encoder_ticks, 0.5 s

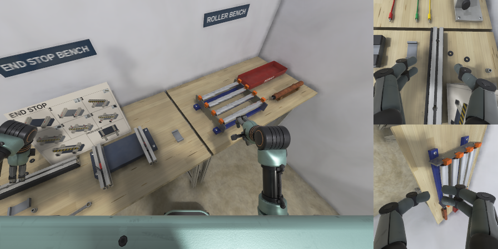R joints -7 3 134 1 -88 -16, 482 -247 1037, 64 -2 -77, 74 31 60, 20, tips 0 -19 130, 12 18 130, -12 18 131. L joints -9 65 86 32 -96 -154, 318 703 977, -29 54 -79, 88 47 0, 74, tips 0 46 146, 12 -45 147, -12 -45 147. Torso joints 820. Base. Head 0 54. Camera 125 2 1572, 58 0 -81, 0 -100 0
1973,2084,3576,2062,1048,1870,20,0,-19,130,12,18,130,-12,18,131,1944,2793,3029,2410,957,293,74,0,46,146,12,-45,147,-12,-45,147,820,0,0,2048,2047,2666

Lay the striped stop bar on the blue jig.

1973,2083,3576,2061,1047,1870,20,0,-19,130,12,18,130,-12,18,131,1971,2737,2994,2349,968,266,74,0,45,146,12,-45,147,-12,-45,147,820,0,0,2048,2046,2665
